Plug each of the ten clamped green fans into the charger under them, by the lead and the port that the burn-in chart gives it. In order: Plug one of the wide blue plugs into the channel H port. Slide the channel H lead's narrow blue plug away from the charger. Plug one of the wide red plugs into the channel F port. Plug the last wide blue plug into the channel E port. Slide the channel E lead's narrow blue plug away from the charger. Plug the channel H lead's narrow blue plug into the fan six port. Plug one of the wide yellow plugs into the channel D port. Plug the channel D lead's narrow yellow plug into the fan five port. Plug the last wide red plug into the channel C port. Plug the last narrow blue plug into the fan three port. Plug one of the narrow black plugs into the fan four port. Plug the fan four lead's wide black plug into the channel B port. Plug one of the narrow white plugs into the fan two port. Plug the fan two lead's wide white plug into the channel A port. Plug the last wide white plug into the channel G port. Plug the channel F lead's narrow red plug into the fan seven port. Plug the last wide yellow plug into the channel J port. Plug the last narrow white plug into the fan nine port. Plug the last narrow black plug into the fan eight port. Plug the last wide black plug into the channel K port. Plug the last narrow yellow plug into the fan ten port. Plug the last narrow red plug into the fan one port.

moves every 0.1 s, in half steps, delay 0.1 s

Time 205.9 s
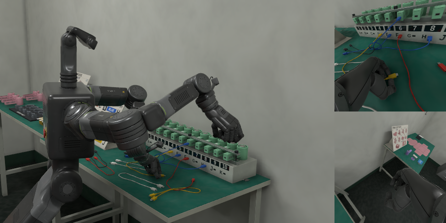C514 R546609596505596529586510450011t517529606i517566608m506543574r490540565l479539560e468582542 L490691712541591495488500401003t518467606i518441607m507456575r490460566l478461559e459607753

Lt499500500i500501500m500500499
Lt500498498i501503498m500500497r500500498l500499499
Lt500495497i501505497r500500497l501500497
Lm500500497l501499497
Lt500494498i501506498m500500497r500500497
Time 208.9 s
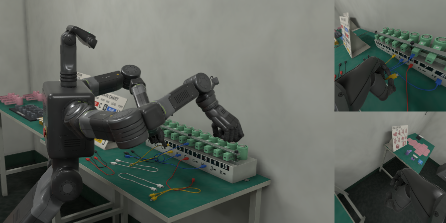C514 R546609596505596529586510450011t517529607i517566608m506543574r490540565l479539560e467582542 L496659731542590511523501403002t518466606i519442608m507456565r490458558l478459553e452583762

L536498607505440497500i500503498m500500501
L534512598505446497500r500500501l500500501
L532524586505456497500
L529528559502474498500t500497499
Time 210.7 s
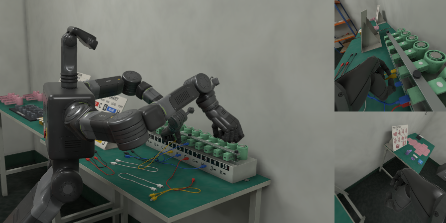C514 R546609596505596529586510450011t517529607i517566608m506543574r490540565l479539560e468583542 L509665760528591529564504424002t518466606i518442608m507455565r490458558l478459553e452591764

L501498504
L501498504
L501498504
hold
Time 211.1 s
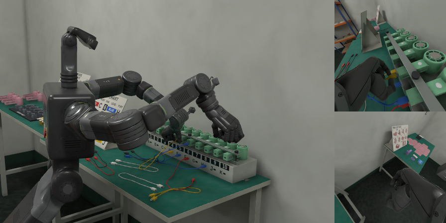C514 R546609596505596529586510450011t517529607i517566608m506543574r490540565l479539560e468583542 L509665760527592528565504424002t518466606i518442607m507455565r490458558l478459553e453591763

Lt501497499m500500501
Li501504498
Lt501496499i501505498m500500499r500500499l500500499
Lt501492497i501508496
Lt502487494i503512493
Lt502485492i503514491m500500499r500499499
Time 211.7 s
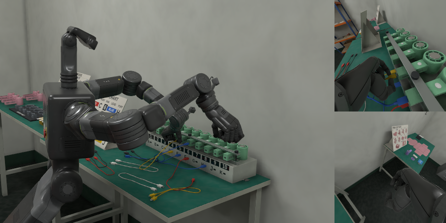C514 R546609596505596529586510450011t517529607i517566608m506543574r490540565l479539560e468583542 L510665761527592529564504424002t518466606i518442608m507455565r490458558l478459552e453591763

L501498504i501515491l500499499
L503498505500498500500i497515490m500500499r500499499
L503498507t503487493i500514491r500500499
L503500507500496500500t504486492i502516490
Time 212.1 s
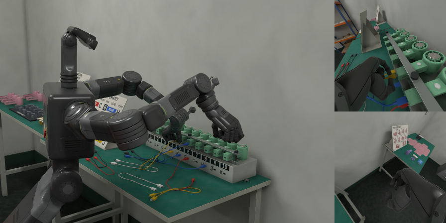C514 R546609596505596529586510450011t517529607i517566608m506543574r490540565l479539560e468583542 L510665761527592529565504424001t517465606i520442608m507455564r490457557l478458551e453591763

L505500507500496500500
hold
hold
hold
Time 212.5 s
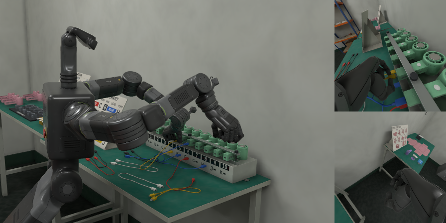C514 R546609596506596529586510450011t517529607i517566608m506543574r490540565l479539560e468583542 L510665761526592529566505425001t517465606i519442608m507455563r490457556l478458551e453592762

L499500504500502500500t504487493i502514491
L496498501500504500500t505488494i502513492
L494498499t504489495
L493498496i501512493
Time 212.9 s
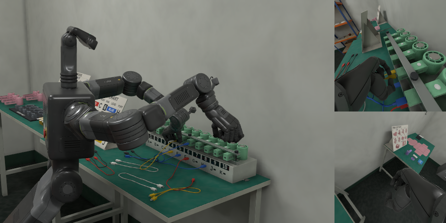C514 R546609596505596529586510450011t517529607i517566608m506543574r490540565l479539560e468583542 L510665761527592529565505424001t518465606i520442608m507455563r490457556l478458551e453591763

L491500496t503489495
L489498496t502491496i500509494m500499499
Lt502495498i499506497r499500499
L494498499t501496498i499505497
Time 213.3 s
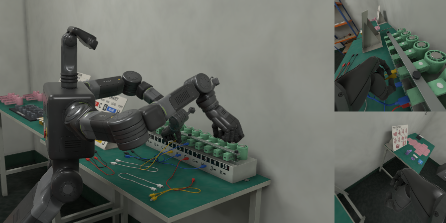C514 R546609596505596529586510450011t517529607i517566608m506543574r490540565l479539560e468583542 L509665760527592529565505424002t519466606i519443608m507455563r490457556l478458551e453591763

Li501504498
hold
Lt500495498
hold
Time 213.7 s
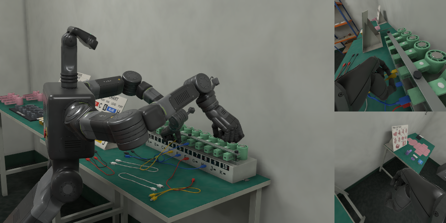C514 R546609596505596529586510450011t517529607i517566608m506543574r490540565l479539560e468583542 L508665760527592529565505424003t520466606i519443608m507454562r489457556l478458551e453591763

hold
L498498502500506498500
L498498502503512496500
L498498502505518493500
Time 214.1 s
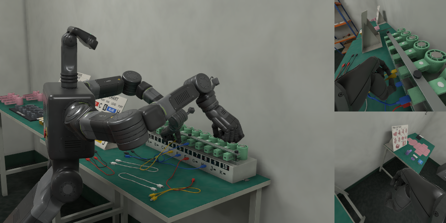C514 R546609596505596529586510450011t517529607i517566608m506543574r490540565l479539560e468583542 L508665760528592529563505423003t519466606i519443608m507454562r489457556l478458551e452591764

L498498502507522493500
L496496501505520493500
L496498501503516494500
hold
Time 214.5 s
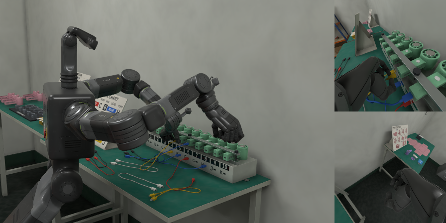C514 R546609596505596529586510450011t517529607i517566608m506543574r490540565l479539560e468583542 L508665760536589528553505415003t519466606i519443608m507454562r489457556l478458551e451589766

hold
hold
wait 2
L500496500502498500500
L504496503502496500500
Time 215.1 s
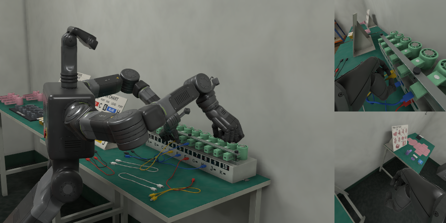C514 R546609596505596529586510450011t517529606i517566608m506543574r490540565l479539560e468583542 L509665760537589527551505414003t519466606i519443608m507454562r489457556l478458551e450589767

L506496503
L503498505500496498500
L501498504
L501498504
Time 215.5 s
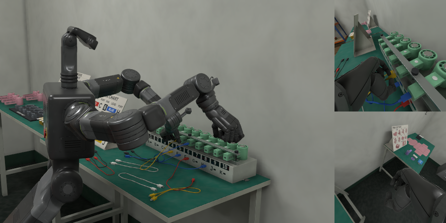C514 R546609596505596529586510450011t517529607i517566608m506543574r490540565l479539560e468583542 L510664760536589529553506415003t519466606i519443608m507454562r489457556l478458551e451589765

L499498504
hold
Lt500494497i501506497
Lt500493497
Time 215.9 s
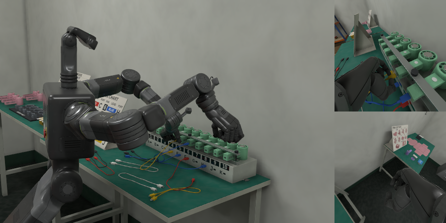C514 R546609596505596529586510450011t517529607i517566608m506543574r490540565l479539560e468583542 L510664761537588530554506416003t519466606i519443608m507454562r489457556l478458551e451589765

Lt500492497i501507496
Lt501488494i502511493m500501501
Lt502485492i503514491
L500498502t501488494i502511494
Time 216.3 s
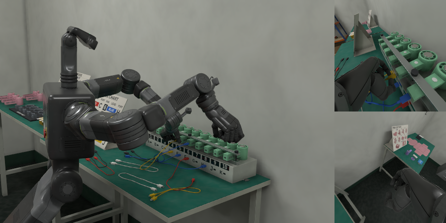C514 R546609596505596529586510450011t517529607i517566608m506543574r490540565l479539560e468583542 L510664761537588530554506416002t518466606i518443608m507455563r489457556l478458551e451589765

L502498502t501493497i501507497m500500499
L503498505t501491496i502508496
Lt501490495i502510494
L505500507500498500500t501488494i502511493
